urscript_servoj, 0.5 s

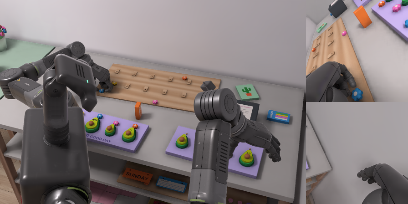R joints 121 40 -69 97 -100 103 -126, 518 -176 328, 0 0 -100, 100 0 0, 96, tips 15 -12 123, 21 106 124, 4 106 125, -13 107 122, -28 104 102. L joints 113 130 -101 96 114 -73 -64, 199 607 6, 0 -1 -100, -89 45 0, 16, tips 17 -25 106, 17 -69 108, 6 -43 74, -10 -40 66, -21 -39 59. Torso joints 182. Base. Camera 173 -760 1034, 14 76 -63, 98 -21 -3
servoj([2.1199, 0.6958, -1.1985, 1.6882, -1.7491, 1.7924, -2.2066]) # right
rq_move(0) # right
set_thumb([0.015, -0.012, 0.123]) # right
set_index([0.021, 0.106, 0.124]) # right
set_middle([0.004, 0.106, 0.125]) # right
set_ring([-0.013, 0.107, 0.122]) # right
set_little([-0.028, 0.104, 0.102]) # right
servoj([1.9778, 2.2641, -1.7660, 1.6784, 1.9935, -1.2730, -1.1242]) # left
rq_move(212) # left
set_thumb([0.017, -0.025, 0.106]) # left
set_index([0.017, -0.069, 0.108]) # left
set_middle([0.006, -0.043, 0.074]) # left
set_ring([-0.010, -0.040, 0.066]) # left
set_little([-0.021, -0.039, 0.059]) # left
set_torso([0.182])
set_base([0.000, 0.000, 0.0000])

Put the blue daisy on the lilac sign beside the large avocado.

servoj([1.9785, 2.2638, -1.7686, 1.6799, 1.9925, -1.2705, -1.1240]) # left
rq_move(234) # left
set_thumb([0.018, -0.030, 0.106]) # left
set_index([0.018, -0.062, 0.108]) # left
set_base([0.000, 0.000, 0.0001])
